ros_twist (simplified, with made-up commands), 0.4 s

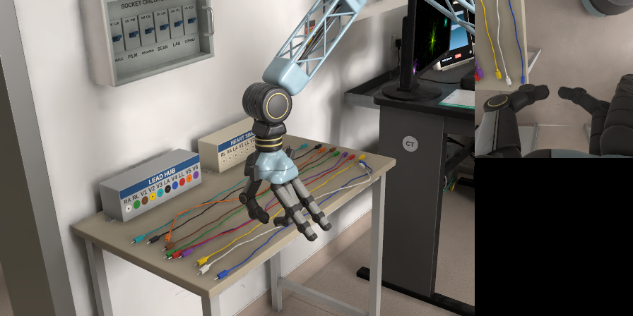R 705 343 147, -2 9 -100, -93 37 5, 15, tips 0 -20 158, 30 122 159, 0 17 160, -30 122 159. Base. Camera 428 1490 799, 27 -88 -38, -96 -27 -6

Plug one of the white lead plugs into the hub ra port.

twist: {linear: {x: 0.000, y: 0.000, z: 0.000}, angular: {x: 0.00, y: 0.00, z: 0.00}}
gripper: {position: 0.015}
thumb: {thumb_x: 0.000, thumb_y: 0.000, thumb_z: 0.000}
index: {index_x: 0.000, index_y: 0.000, index_z: 0.000}
middle: {middle_x: 0.000, middle_y: 0.000, middle_z: 0.000}
ring: {ring_x: 0.000, ring_y: 0.000, ring_z: 0.000}
cmd_vel: {linear: {x: 0.243, y: 0.000}, angular: {z: 0.000}}
